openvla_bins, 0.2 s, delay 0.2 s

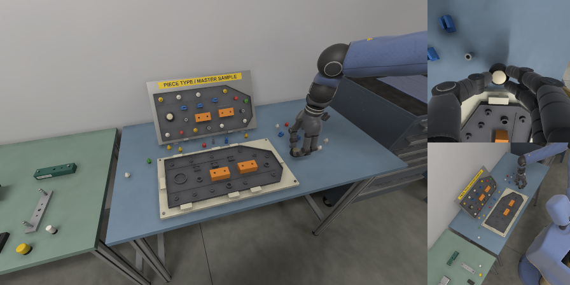R 348 22 772, 0 73 69, 24 67 -71, 21, tips 0 -22 176, 15 21 178, -15 21 178. Head -2 43. Camera 594, 0 -73 -68

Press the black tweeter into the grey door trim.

128 128 128 128 128 128 11 128 128 128 128 128 128 128 128 128 128 128
